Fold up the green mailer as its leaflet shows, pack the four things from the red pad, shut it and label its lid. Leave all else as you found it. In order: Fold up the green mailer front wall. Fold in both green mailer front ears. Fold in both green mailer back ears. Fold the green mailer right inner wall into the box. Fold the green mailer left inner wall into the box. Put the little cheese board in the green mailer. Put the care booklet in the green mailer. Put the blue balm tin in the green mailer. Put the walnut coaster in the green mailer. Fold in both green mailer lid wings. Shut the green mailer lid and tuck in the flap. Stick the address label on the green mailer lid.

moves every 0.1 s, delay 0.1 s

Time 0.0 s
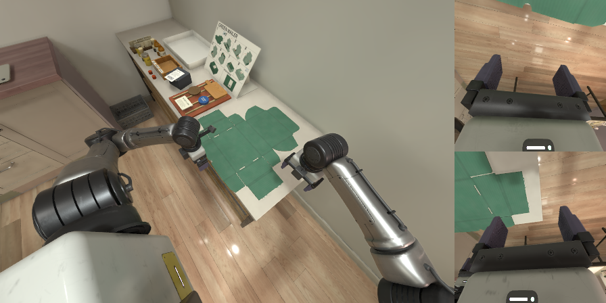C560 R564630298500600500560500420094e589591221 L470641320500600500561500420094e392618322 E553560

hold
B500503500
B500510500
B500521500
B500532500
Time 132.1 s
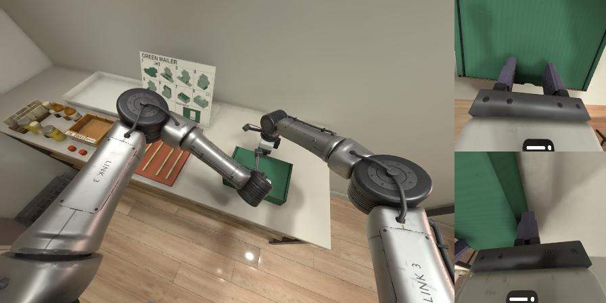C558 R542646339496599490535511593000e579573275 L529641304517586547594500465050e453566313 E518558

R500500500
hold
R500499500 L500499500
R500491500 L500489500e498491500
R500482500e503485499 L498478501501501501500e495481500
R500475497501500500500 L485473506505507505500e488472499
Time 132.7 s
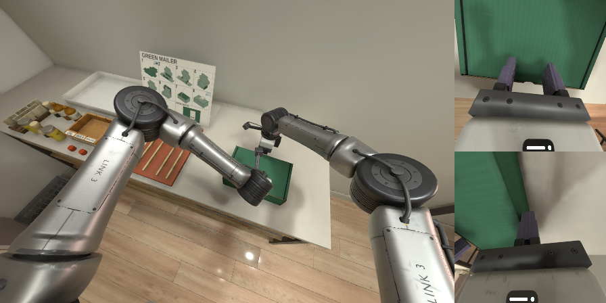C558 R542642338496599490535511593000e580570275 L528636304517586547594501465050e452562313 E518558

R500472493503500499512 L470474512509513511480e478467499
R501476486505500498500 L457483516514518516500e473468498
R501481480506500498500 L450491519517522518500e469472497
R502486478506500498500 L447495521517524520500e465478496
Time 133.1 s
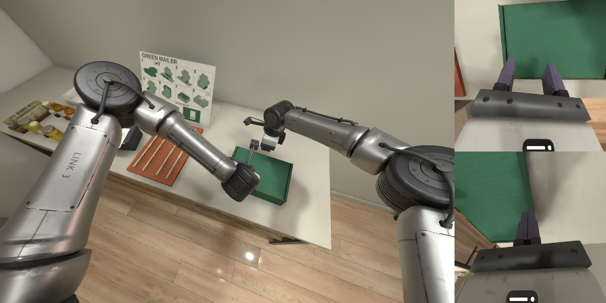C558 R542631333499600497535503594009e587559271 L511628311514579559578528445045e441549312 E518558

R502489481506500498500 L447496521517524520500e456493497
R501494489 L447497522518524520500e442509498
L448497522518523520500e435519494
L447497522518523520500e425522487
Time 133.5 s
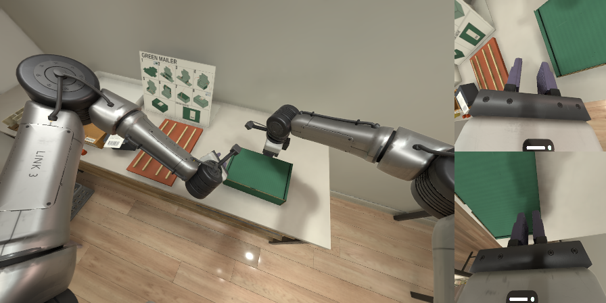C558 R543628328500600503535497594012e592554268 L488626320516566573542562434030e417550310 E518558

L446497521517522519500e418528476
L444497518515518516500e414533464
L443497516514513514500e416534454
L441497514512507510500e425533445
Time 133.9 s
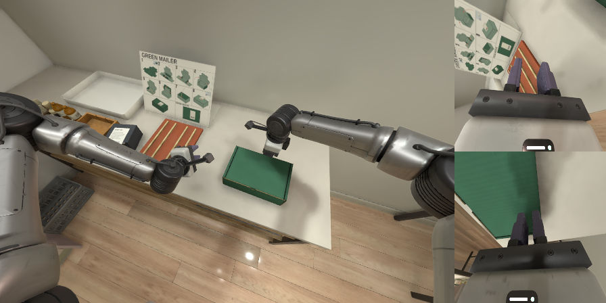C558 R543628328500600502535498594012e592554268 L464624328522554581506583444030e381563295 E518558

Re500501500 L439498512509501507500e434531439
L438498509507498504500e446521437
L438498507507496503500e457510440
L438497507506495503500
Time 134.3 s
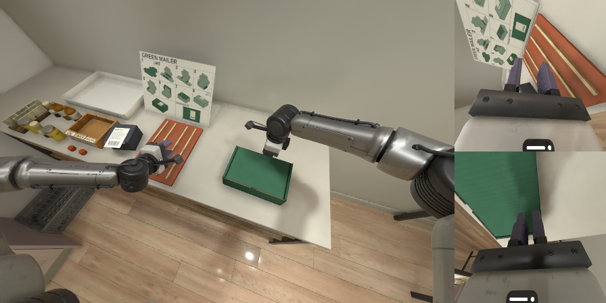C558 R543628328500600502535498594012e592554268 L438624332517545587500589454030e357573269 E518558

L438498505506495503500
L438498504506496503500
L438499504506496503500
L440503503506496502500e488505452
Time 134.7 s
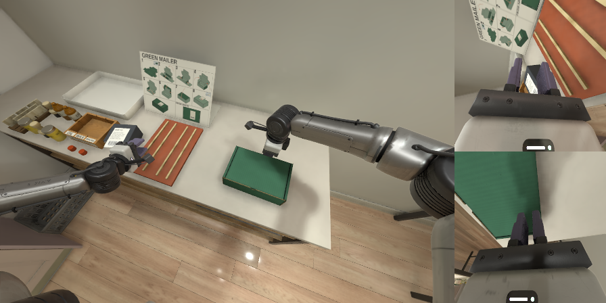C558 R543628328500600502535498594012e592554268 L411623334510538592498592462030e347574244 E518558

L444508503506497501500e492507460
L448513502506498501500e495507468
L452517502505499500500e498505479
L457519502505499500500e499501489
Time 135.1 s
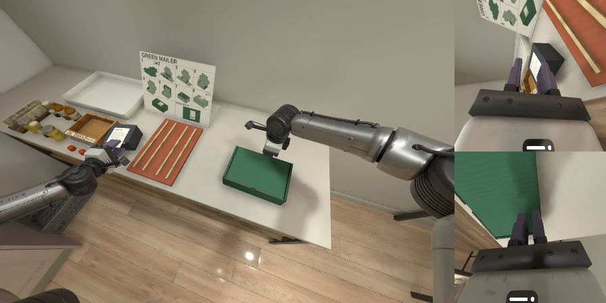C558 R543628328500600502535498594012e592554268 L385629335506529595498596471030e345576230 E518558

L461521502505499500500e500497500
L468522502504500500500e501497508
L475521504504500500500e502497516
L483519505504500499500e503497521
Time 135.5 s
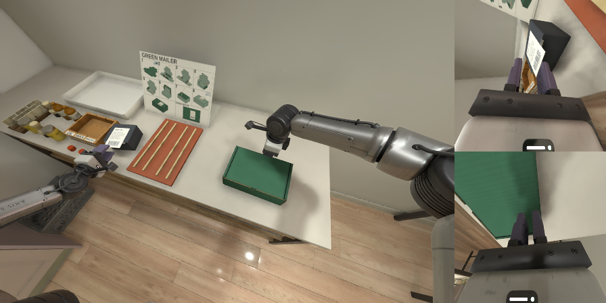C558 R543628328500600502535498594012e592554268 L372638336506523597498597477030e345575232 E518558

L491516505503500499500e503496521
L497509503e502497513
L499503501
hold
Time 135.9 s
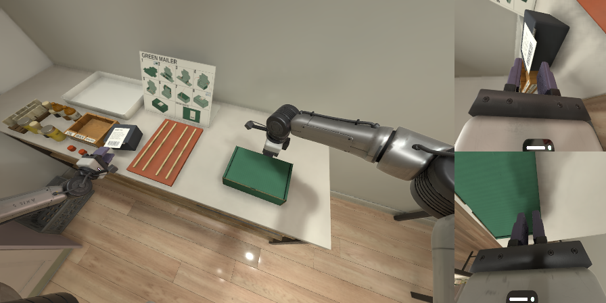C558 R543628328500600502535498594012e592554268 L370641337506521598499598479030e346574238 E518558

L500500500
L500500501
L501501506
L501502511
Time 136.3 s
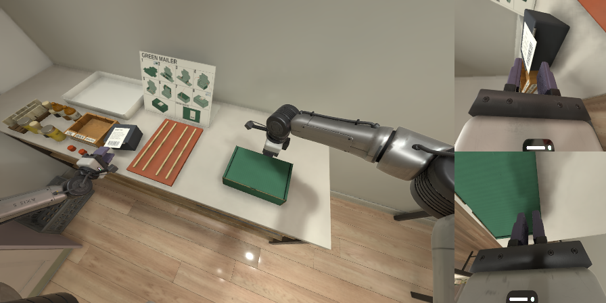C558 R543628328500600502535498594012e592554268 L370642338506521598499598479030e346574239 E518558

L502502516
L502503518e504498521
L502503517
L502503513500501500500
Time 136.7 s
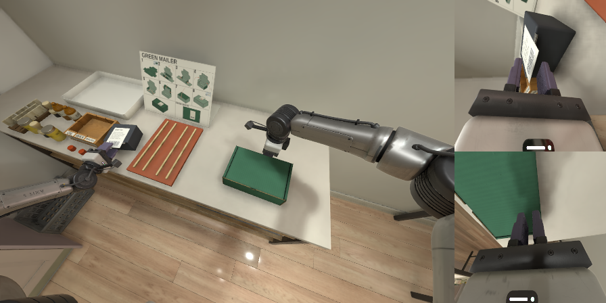C558 R543628328500600502535498594012e592554268 L371643346506521598499598479030e348574247 E518558

L501501508
hold
hold
L499500499500499500470
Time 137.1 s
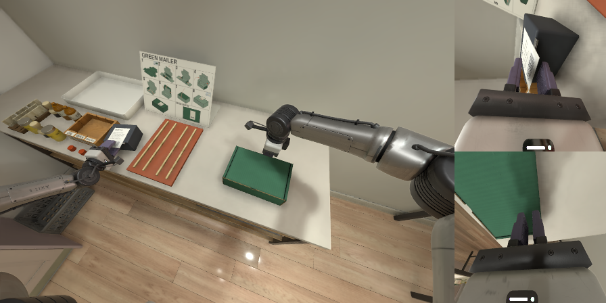C558 R543628328500600502535498594012e592554268 L371643347507521598499598479030e348574249 E518558

hold
L500500500
hold
hold
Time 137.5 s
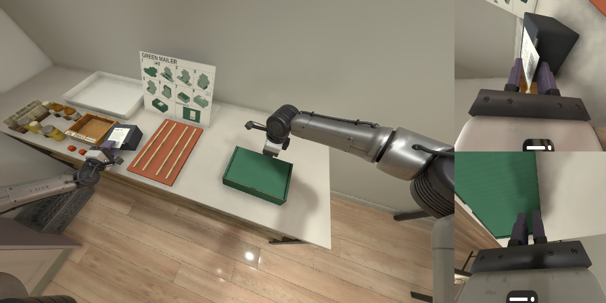C558 R543628328500600502535498594012e592554268 L371643347506521598499598479016e348574249 E518558

hold
hold
hold
hold
